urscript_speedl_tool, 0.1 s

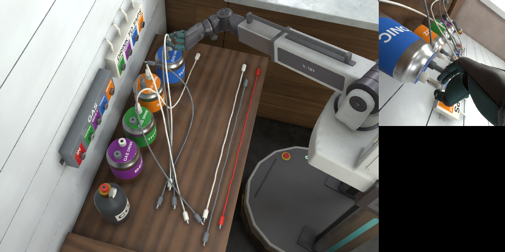R -73 1165 1050, -96 17 25, -25 1 -97, 22, tips 14 28 122, 23 66 122, 6 66 123, -9 30 73, -18 30 64. Base. Camera 2155, 0 87 49, 100 0 0

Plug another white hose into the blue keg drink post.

speedl(in_tool([0.000, -0.005, 0.002, 0.00, 0.00, 0.00]), a=5)
rq_move(195)
set_thumb([0.000, 0.000, 0.000])
set_index([0.000, 0.000, 0.000])
set_middle([0.000, 0.000, 0.000])
set_ring([0.007, -0.004, 0.012])
set_little([0.000, 0.000, 0.000])
set_base([0.000, 0.000, 0.00])
